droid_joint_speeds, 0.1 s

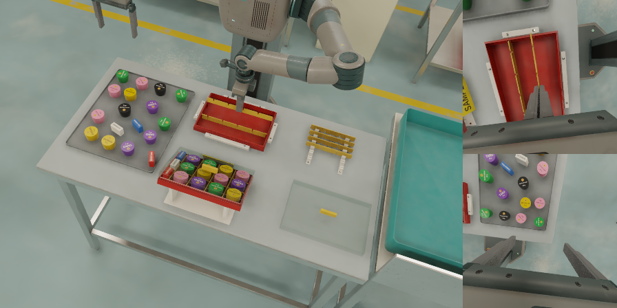R joints -7 118 16 123 -63 82 -143, 415 -437 234, 0 0 -100, 0 -100 0, 128. L joints 101 28 -105 127 -88 76 9, 451 83 57, 0 0 -100, -100 -2 0, 2. Torso joints 632. Base. Camera 1521 318 1277, -57 -13 -81, -33 94 8

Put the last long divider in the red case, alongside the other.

[0.00, 0.00, 0.00, 0.00, 0.00, 0.00, 0.00, 0.00, -0.13, 0.01, -0.08, -0.02, -0.18, -0.05, 0.00, 1.00, 0.000, 0.000, 0.000, 0.00]
